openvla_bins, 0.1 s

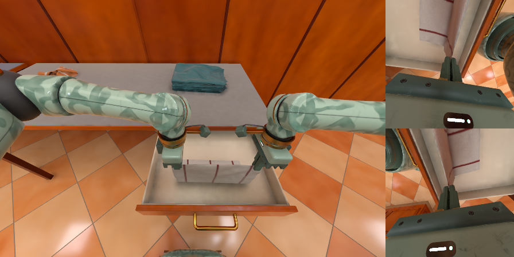R 207 119 413, -1 74 67, 2 -67 74, 3. L -51 117 418, -1 73 68, -1 68 -73, 2. Base. Head 0 48. Camera 1213, 0 -67 -74

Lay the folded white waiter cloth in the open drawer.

128 134 127 124 128 128 13 128 134 127 124 128 128 0 128 128 128 128 128
